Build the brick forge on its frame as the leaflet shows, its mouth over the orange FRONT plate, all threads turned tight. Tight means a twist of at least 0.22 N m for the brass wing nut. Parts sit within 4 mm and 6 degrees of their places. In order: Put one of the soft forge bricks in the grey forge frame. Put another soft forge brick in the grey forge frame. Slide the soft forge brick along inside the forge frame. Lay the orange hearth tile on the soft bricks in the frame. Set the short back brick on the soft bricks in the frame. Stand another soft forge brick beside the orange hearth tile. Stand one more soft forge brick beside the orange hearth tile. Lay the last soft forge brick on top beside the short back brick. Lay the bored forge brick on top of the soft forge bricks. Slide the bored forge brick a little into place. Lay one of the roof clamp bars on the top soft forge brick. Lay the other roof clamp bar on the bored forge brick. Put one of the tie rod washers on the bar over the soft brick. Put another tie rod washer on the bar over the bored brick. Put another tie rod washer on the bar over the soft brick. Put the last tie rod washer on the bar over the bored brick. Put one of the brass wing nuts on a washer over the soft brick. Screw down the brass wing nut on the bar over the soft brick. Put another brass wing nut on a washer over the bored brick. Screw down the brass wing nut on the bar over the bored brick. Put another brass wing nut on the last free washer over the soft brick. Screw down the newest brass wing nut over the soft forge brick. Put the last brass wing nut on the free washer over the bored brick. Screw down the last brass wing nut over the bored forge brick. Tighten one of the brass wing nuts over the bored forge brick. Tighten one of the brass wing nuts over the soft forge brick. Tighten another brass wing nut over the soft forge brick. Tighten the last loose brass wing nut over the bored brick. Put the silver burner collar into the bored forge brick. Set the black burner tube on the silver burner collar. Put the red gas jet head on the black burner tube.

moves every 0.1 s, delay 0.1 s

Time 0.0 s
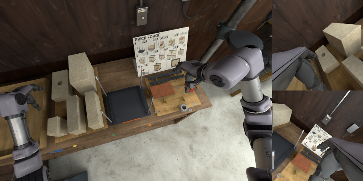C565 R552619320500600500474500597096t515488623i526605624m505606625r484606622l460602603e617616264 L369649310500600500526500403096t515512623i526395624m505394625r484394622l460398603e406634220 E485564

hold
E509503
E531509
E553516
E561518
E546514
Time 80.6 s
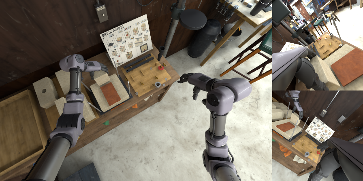C569 R569646308500600500448500586096t515488623i526604625m505607625r484606622l460602603e588648225 L437684348500600501415500448095t515504625i526393623m505396626r484396623l461401605e434634260 E500568

L500505500i502510503m499519501r499507501
L500504501500501501500i502510503r499507502
L500504500i502511503m499519500r499508502
L500504500t500469502i502511503m499519500r499508502
L499504500i502511503m499519500r499507501
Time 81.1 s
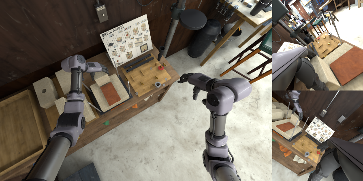C569 R569646308500600500448500586096t515488623i526604625m505607625r484606622l460602603e588648225 L438687348499600500414499449095t515504625i526393623m505396626r484396622l461401605e434633261 E500568

L500504500i502510503m499519501r499507501
L501504500i502510503m499519501r499507501
L501504498i502510503m499519501r499507502
L500504498i502511503m499519500r499508502
L500504500i502511503m499519500r499508502
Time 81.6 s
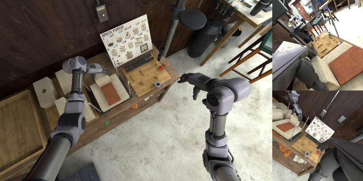C569 R569646308500600500448500586096t515488623i526604625m505607625r484606622l460602603e588648225 L438690347499600500414499449095t515504625i526393623m505396626r484395622l461401605e435633261 E500568

L500505501i502510503m499519500r499507501
L500499500i502510503m499519501r499507501
Li503510503m499518501r499507501
L500499500i503510503m499519501r499507501
Li503510503r499508502
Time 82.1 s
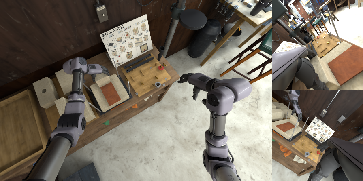C569 R569646308500600500448500586096t515488623i526604625m505607625r484606622l460602603e588648225 L438691347499600500414499449095t515504625i526393623m505396626r484396622l461401605e435633260 E500568

Li503510503r499508502
Li503510503r499508502
Lt500471502i502510503m499517501r499507501
L500500500t500486502i501505501m500509501r499503501
L500501501t500501500i500500501m500499500r500499500
Li500499500l500499500
L500500500i500499499m500499499r500499499l500499499
Lt500498500m500499499r500499499l500498499
L500499500t500499501i500499499m500498499r500498499l499498498
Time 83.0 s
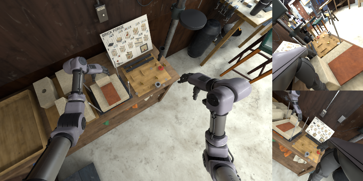C569 R569646308500600500448500586096t515488623i526604625m505607625r484606622l460602603e588648225 L438691347499600500414499449096t515508624i526391622m505394626r484394622l461401605e435633261 E500568

L499489498t500504499i501494497m500494497r499495497l499494496
L498475495t500513494i501491495m500492496r499492496l498492495
L494470484t500512494m500494497l498492495
L489473468499499500500t500508496i500498499m500500499r500499500l500498499
L486487455t500499500i499505503m500507503r501506503l501505504
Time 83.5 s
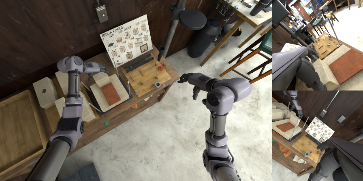C569 R569646308500600500448500586096t515488623i526604625m505607625r484606622l460602603e589648225 L436681342499600500414499449096t515519619i527383617m505386622r483386618l459391599e433636256 E500568

L484500450t500497501i499509506m500511503r501509504l502509506
L482508448499499499500t500496502i499511507m500512503r501511503l502509506
L481511448t500494503i499511505m500511501r501511501l502509505
L476512453500499499500t500491503i499511503m500506500r500505500l501504502
L468513459t500489502i499510501m500505500r500504500l501503501
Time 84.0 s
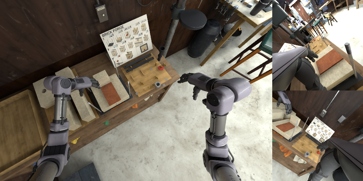C569 R569646308499600500448500586096t515488623i526604625m505607625r484606622l460602603e589648225 L427681315499600500415499448096t515514622i526396625m505401625r485401622l462404606e418646230 E500568

L459515468500499499500t500490501r500503500
L454516478i500504500
L460518486500499499500t500492501i500503500m500502500
L473521492t499499500i500501500m500500501
L486519496499499500500m500499500
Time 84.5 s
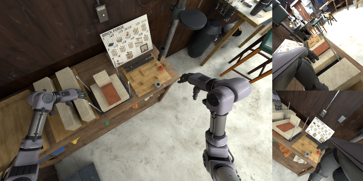C569 R569646308499600500448500586096t515488623i526604625m505607625r484606622l460602603e589648225 L406690301500600501416500446080t516500624i525406625m505405625r485404622l463409608e395638211 E500568

L495511499m500499500
L499505500t500501500
hold
hold
L500502500
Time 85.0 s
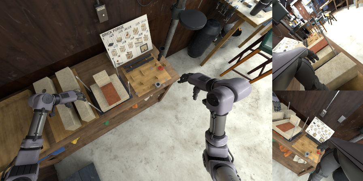C569 R569646308500600500448500586096t515488623i526604625m505607625r484606622l460602603e589648225 L404695301500600500416500446082t515502624i525405625m505404625r485404622l463409608e395638211 E500568

L500511500
L500521500t500497500i500503500m500502500r500502500l500499500
L500524500t500498500i500502500m500501500r500504500
L500523500t500491501i500505501m500502500
L500521501t500498500i500501500r500501500
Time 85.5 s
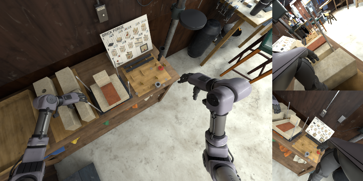C569 R569646308500600500448500586096t515488623i526604625m505607625r484606622l460602603e588648225 L404704301500600500416500446078t515500624i525407625m505405625r485407622l463408608e399640213 E500568

L500518500m500503500r500501500
L500511500m500502500
hold
Lt500501500
Lt500498500i500503500m500502500r500502500l500501500
Lt500494500i499506500m500505500r500505500l501503501
